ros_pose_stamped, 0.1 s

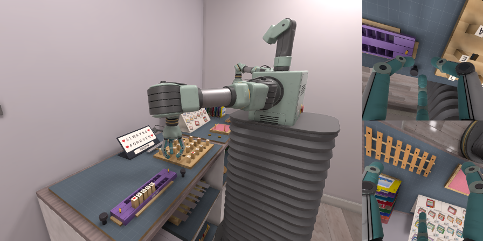R 471 -642 279, 0 0 -100, 0 100 0, 142, tips 0 -82 147, 71 41 147, -71 41 147. L 376 346 110, -1 4 -100, 79 -61 -3, 36, tips 0 26 147, 23 -13 147, -23 -13 147. Base. Camera -131 872 492, 62 -73 -28, -77 -64 -2
right_pose: {position: {x: 0.4709, y: -0.6422, z: 0.2790}, orientation: {x: 0.001, y: 1.000, z: 0.000, w: 0.000}}
right_gripper: {position: 0.1421}
right_thumb: {thumb_x: 0.0000, thumb_y: -0.0819, thumb_z: 0.1467}
right_index: {index_x: 0.0708, index_y: 0.0408, index_z: 0.1467}
right_middle: {middle_x: -0.0707, middle_y: 0.0408, middle_z: 0.1467}
left_pose: {position: {x: 0.3755, y: 0.3462, z: 0.1095}, orientation: {x: -0.896, y: -0.443, z: -0.005, w: 0.019}}
left_gripper: {position: 0.0365}
left_thumb: {thumb_x: 0.0000, thumb_y: 0.0262, thumb_z: 0.1467}
left_index: {index_x: 0.0226, index_y: -0.0130, index_z: 0.1466}
left_middle: {middle_x: -0.0228, middle_y: -0.0133, middle_z: 0.1467}
base: {forward: 0.0000, left: 0.0000, turn_left: 0.000}

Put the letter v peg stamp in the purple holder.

right_pose: {position: {x: 0.4710, y: -0.6422, z: 0.2791}, orientation: {x: 0.001, y: 1.000, z: 0.000, w: 0.000}}
right_thumb: {thumb_x: 0.0000, thumb_y: -0.0818, thumb_z: 0.1467}
right_index: {index_x: 0.0707, index_y: 0.0408, index_z: 0.1468}
right_middle: {middle_x: -0.0707, middle_y: 0.0408, middle_z: 0.1468}
left_pose: {position: {x: 0.3994, y: 0.2589, z: 0.1093}, orientation: {x: -0.793, y: -0.609, z: -0.002, w: 0.008}}
left_thumb: {thumb_x: 0.0000, thumb_y: 0.0260, thumb_z: 0.1467}
left_index: {index_x: 0.0230, index_y: -0.0130, index_z: 0.1462}
left_middle: {middle_x: -0.0227, middle_y: -0.0133, middle_z: 0.1468}
base: {forward: -0.0001, left: 0.0001, turn_left: 0.000}
